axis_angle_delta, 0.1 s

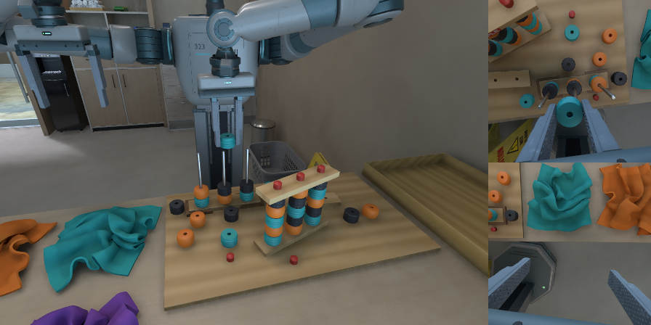R 434 -359 312, 0 0 -100, 0 -100 0, 128. L 484 13 219, 0 1 -100, 14 -99 -1, 40. Base. Camera 1102 -14 495, -87 10 -48, 11 99 2

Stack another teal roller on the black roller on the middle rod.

right position: 0.0 0.1 0.0; rotation: -0.62 -0.78 0.13 0.1
left position: 0.4 -1.3 -0.4; rotation: -0.80 -0.59 0.05 0.5; gripper: 3.1
base: 0.0 0.0 0.0
